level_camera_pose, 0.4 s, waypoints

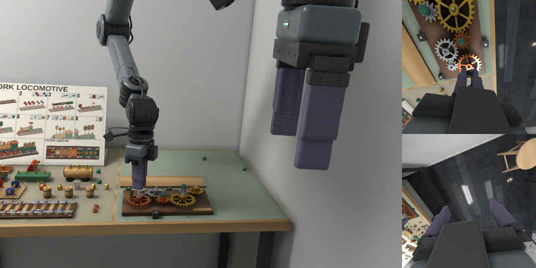R 103 100 356, 0 100 0, 2 0 -100, 94. L -142 435 964, 0 100 0, -23 0 -97, 14. Base. Camera 514, 2 28 96, 100 -7 0
R526525339500600500502500400094 L465609491500600500477500403014 B500500500

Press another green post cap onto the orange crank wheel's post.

L464614491500600500477500403000
